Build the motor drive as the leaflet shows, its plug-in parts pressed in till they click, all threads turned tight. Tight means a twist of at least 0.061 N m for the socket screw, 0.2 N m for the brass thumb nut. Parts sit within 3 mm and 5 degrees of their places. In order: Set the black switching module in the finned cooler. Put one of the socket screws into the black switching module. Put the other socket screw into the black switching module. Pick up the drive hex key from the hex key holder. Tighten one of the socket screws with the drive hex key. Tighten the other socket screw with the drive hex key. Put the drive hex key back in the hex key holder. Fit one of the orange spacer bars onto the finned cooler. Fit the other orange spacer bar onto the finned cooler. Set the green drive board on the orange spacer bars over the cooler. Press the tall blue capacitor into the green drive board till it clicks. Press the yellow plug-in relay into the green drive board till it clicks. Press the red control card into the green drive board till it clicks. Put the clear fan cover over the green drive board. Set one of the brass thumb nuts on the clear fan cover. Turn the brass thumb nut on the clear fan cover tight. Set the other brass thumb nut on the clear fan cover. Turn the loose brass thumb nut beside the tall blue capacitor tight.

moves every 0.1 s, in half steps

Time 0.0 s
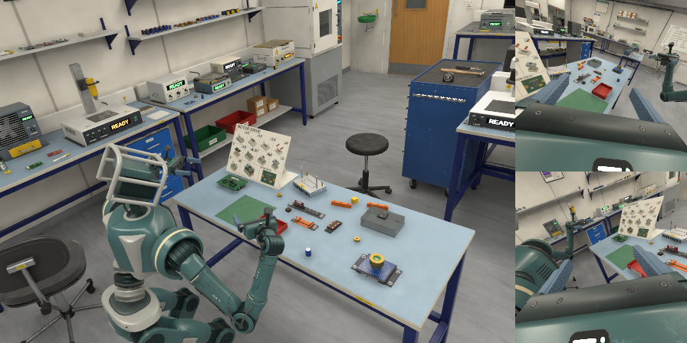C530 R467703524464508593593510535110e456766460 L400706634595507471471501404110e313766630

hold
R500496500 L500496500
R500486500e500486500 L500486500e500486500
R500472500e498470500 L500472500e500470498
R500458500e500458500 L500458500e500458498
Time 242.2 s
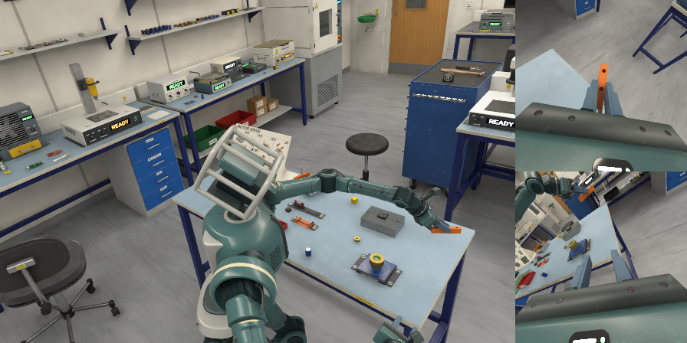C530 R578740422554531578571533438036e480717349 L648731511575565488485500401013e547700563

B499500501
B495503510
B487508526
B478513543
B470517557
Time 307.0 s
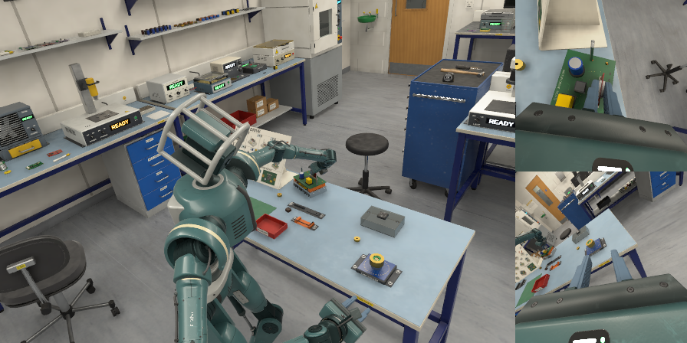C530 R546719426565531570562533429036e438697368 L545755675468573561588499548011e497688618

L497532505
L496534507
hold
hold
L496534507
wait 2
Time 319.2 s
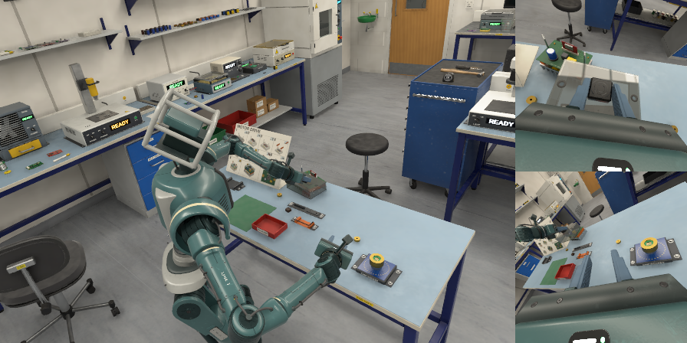C530 R544719495533531589585533458036e467697399 L532731624563558552564500423039e445688647

hold
hold
L511500498500508498500
L521500498501518494500
L529500498502524492500
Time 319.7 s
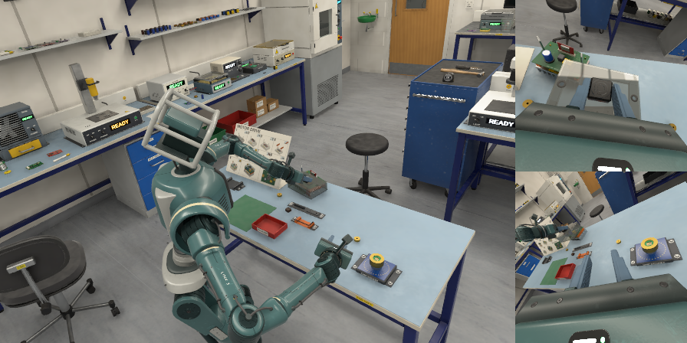C530 R544719495533531589585533458036e467697399 L533731624565557550561499421039e444688648

L531500498502524492500
L525500497501520494500
L516500499501514496500
hold
L502500498
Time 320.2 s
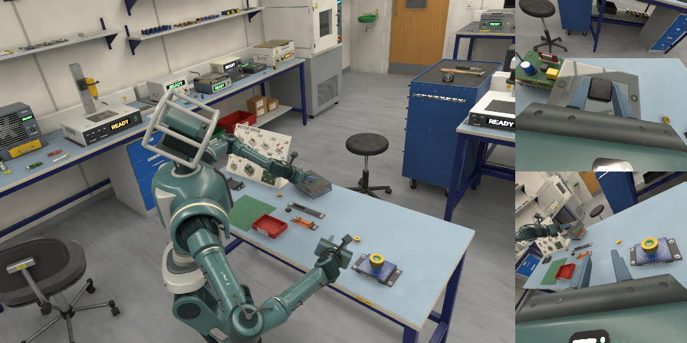C530 R544719495533531589585533458036e467697399 L539731623576553538547497412039e441687649

hold
hold
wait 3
L500498520
L501498543500500502500
L501500564
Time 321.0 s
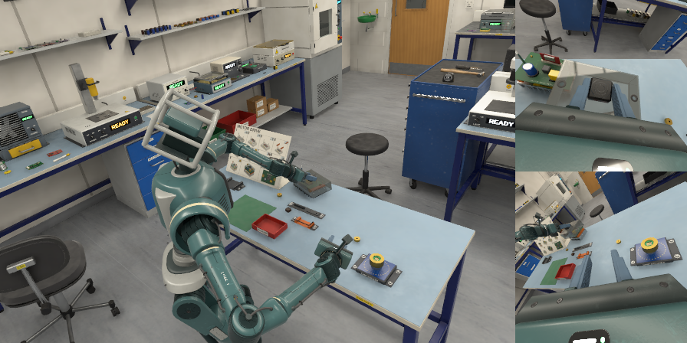C530 R544719495533531589585533458036e467697399 L540731627575553538547497412039e439686650

L502500568500500502500
L503500572
L504498570500500502500
L502498570
L502498570502500502500
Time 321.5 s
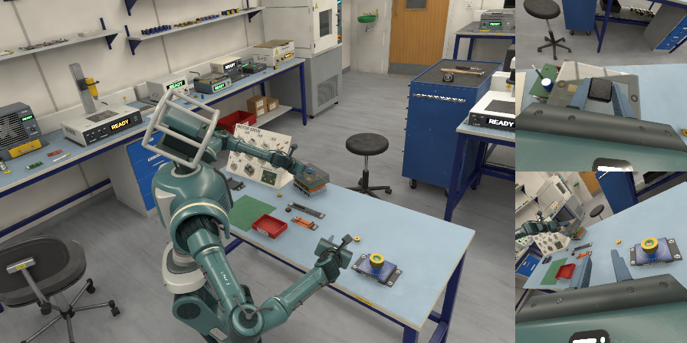C530 R544719495533531589585533458036e467697399 L540732645575555538547498412039e432683652

L501498572502500502500
L503498572
L502500570500500502500
L502502568
L501506564500498502500
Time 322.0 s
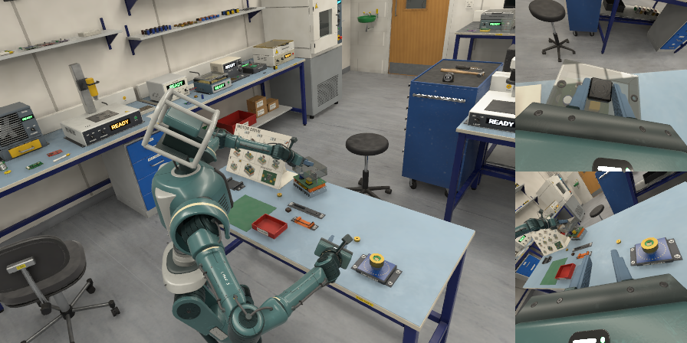C530 R544719495533531589585533458036e467697399 L541732662574556538547499412039e429681653

L501514555
L501534533
L500550510
L500548500
L498536500
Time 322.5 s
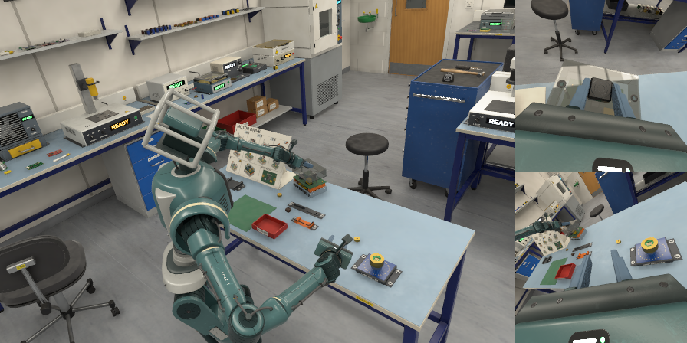C530 R544719495533531589585533458036e467697399 L541740672573557538547499412039e431684653

L498526500
L498520498
L500510500
L498510498498500502500
hold
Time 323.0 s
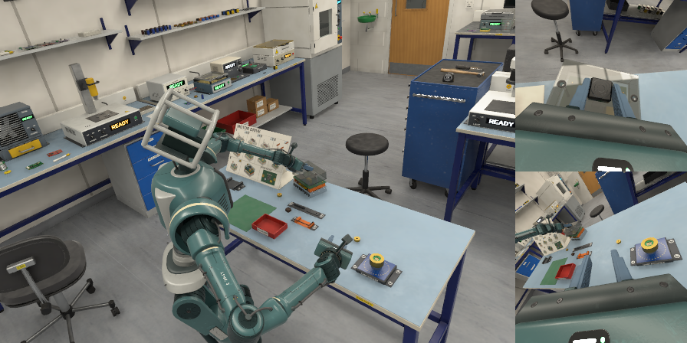C530 R543719495533531589585533458036e467697399 L541744672573556539547500412039e432686652

hold
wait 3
L500504498
L501500496
L501504496
L501510496
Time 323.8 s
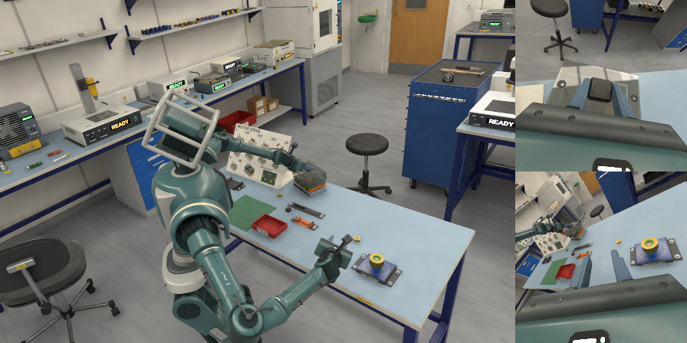C530 R544719495532531589585533458036e467697399 L541744671573557539547500412039e432685652

hold
hold
L500498500
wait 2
L500504500
L500510500
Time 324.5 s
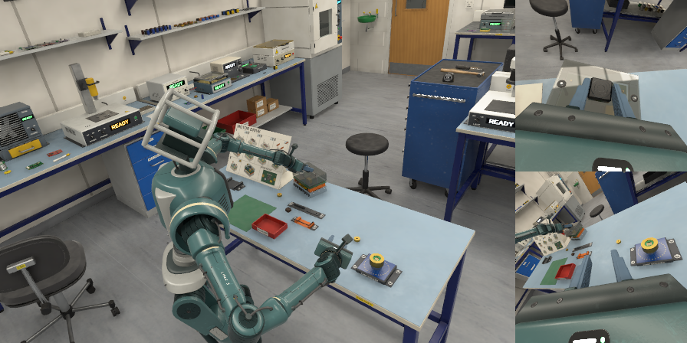C530 R544719495533531589585533458036e467697399 L541745671573557538547499412039e432686652

L500514498
L500512500
hold
hold
L498502500
hold
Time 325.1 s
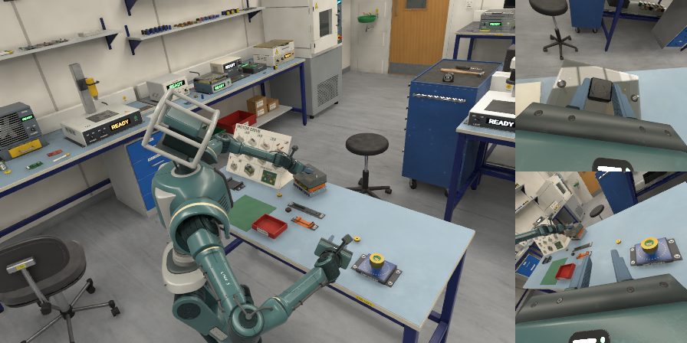C530 R544719495533531589585533458036e467697399 L542748671573557539547500412039e433687652

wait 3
L500500500498500500510
L500500500498500500507
hold
hold
L500496500
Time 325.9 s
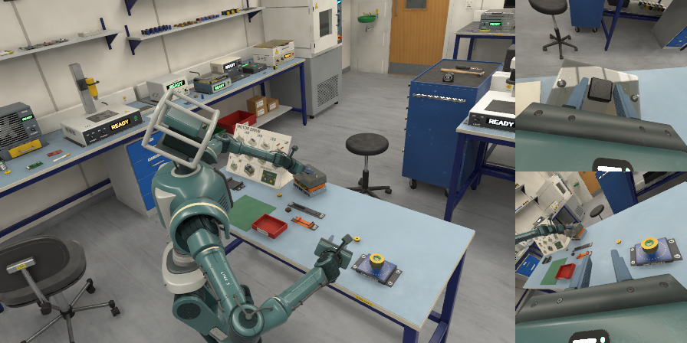C530 R544719495532531589585533458036e467697399 L541748671572557538547499412046e433687652

L495484497
L487468493
L480456490
L478454489
L482462490
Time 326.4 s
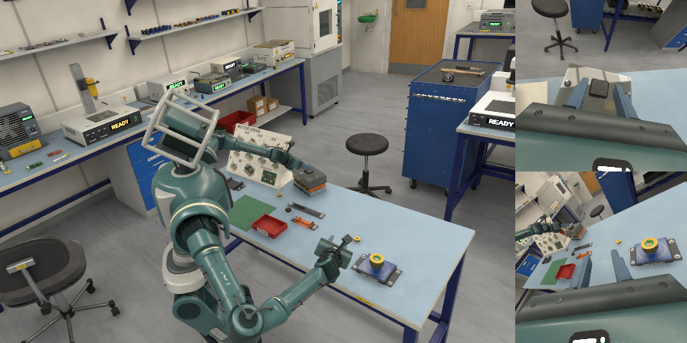C530 R543719495533531589585533458036e467697399 L537739669573557538547499412046e427683653

L489474494
L495488497
L498498498
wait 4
L500500500
hold
hold
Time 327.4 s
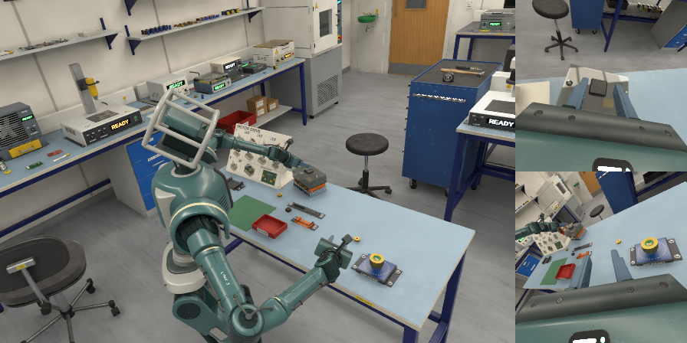C530 R544719495533531589585533458036e467697399 L536736668573557538547499412046e425681654

L494498501497494504500
L485496501494486507500
L476494499491476512500
L466494497486468518500
L460494496483464523500e516486499
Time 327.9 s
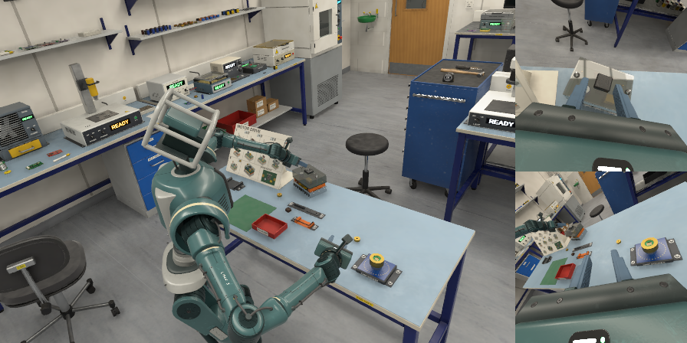C530 R544719495533531589585533458036e467697399 L532736668564564544558498418046e426680654

L456500497481460523497
L456508497479458522500
L454520495475458521500
L457524493474458519500
L457528491474458515500
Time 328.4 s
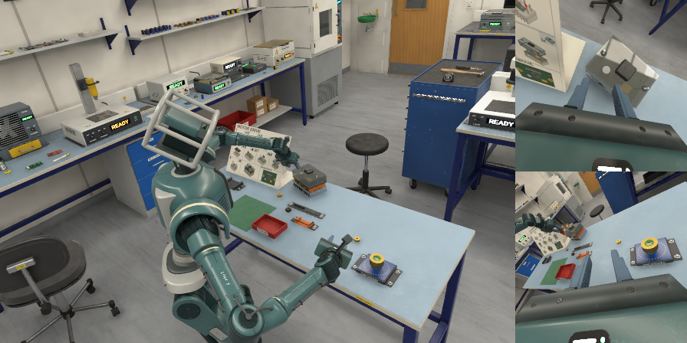C530 R544719495533531589585533458036e467697399 L521738667532583546583498445043e430679653

L457530491475458513500
L455532491473458513497
L457534489471460510500
L458538487470460508500
L460544488470458506500
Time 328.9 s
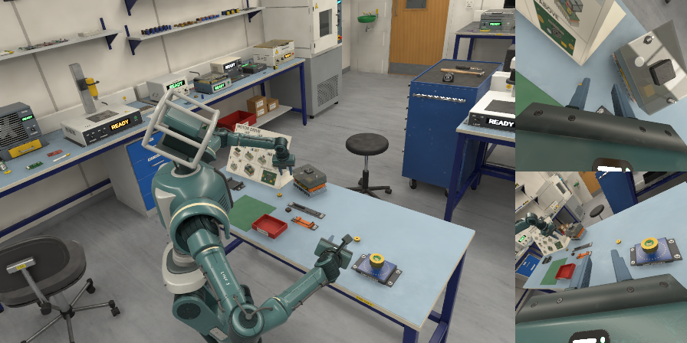C530 R544719495533531589585533458036e467697399 L508747664506596529599499483040e431681653

L462550488471458504500
L466554489471462500500
L469552490474468499500
L475544493480474498500
L481536494484478499500
